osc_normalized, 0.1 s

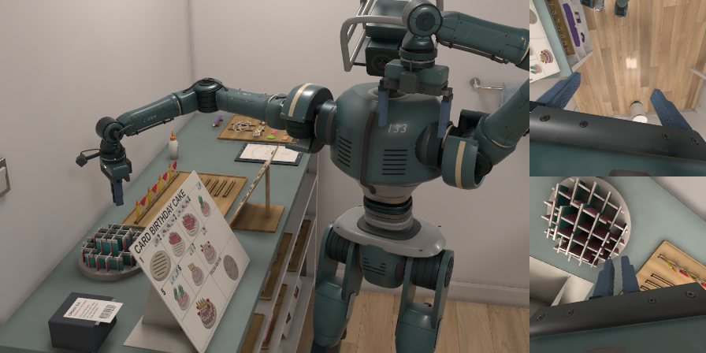R 302 -673 157, 0 0 -100, -47 -88 0, 13. L 314 161 540, 0 0 -100, 0 100 0, 110. Base. Camera 1517 575 1001, -77 -48 -42, -53 85 -1

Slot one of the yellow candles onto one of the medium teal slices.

[-0.081, -0.036, -0.008, -0.005, -0.001, 0.119, 0.77, 0.000, 0.000, 0.000, 0.000, 0.000, 0.000, -1.00, 0.000, 0.000, 0.000]
